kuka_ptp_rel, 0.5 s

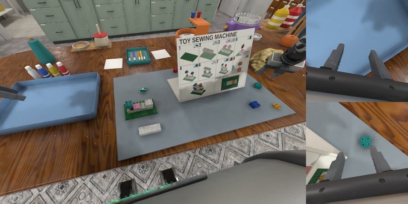R joints 51 79 -54 56 -102 62 17, 431 -703 114, 31 -26 -92, -64 -77 0, 54. L joints 65 64 -59 64 -83 75 -50, 541 448 143, 32 -32 -89, -71 -70 0, 54. Torso joints 378. Base. Head -14 52. Camera 113 -18 484, 60 -15 -79, -24 -97 0

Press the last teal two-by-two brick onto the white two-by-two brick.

R: PTP_REL {A1 -3.53, A2 -3.52, A3 -0.66, A4 -7.97, A5 -0.22, A6 -10.44, A7 -0.03}
